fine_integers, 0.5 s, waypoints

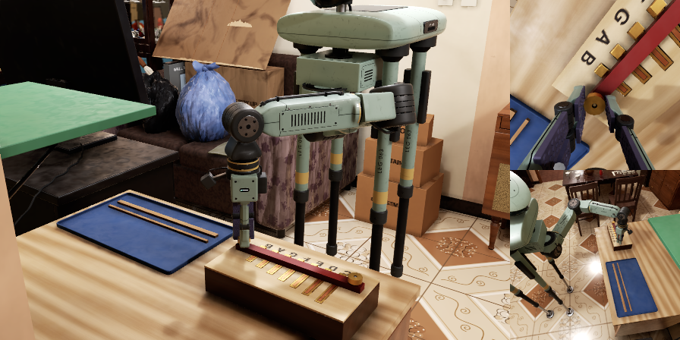R 742 97 98, 0 0 -100, 76 65 0, 25. Base. Camera 1513 684 612, -76 -55 -35, -59 81 0
74168,9677,9830,13226,28487,20,2480,0,0,0

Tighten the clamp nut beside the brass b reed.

74138,9676,9829,25451,18397,14,10,-33,-38,4
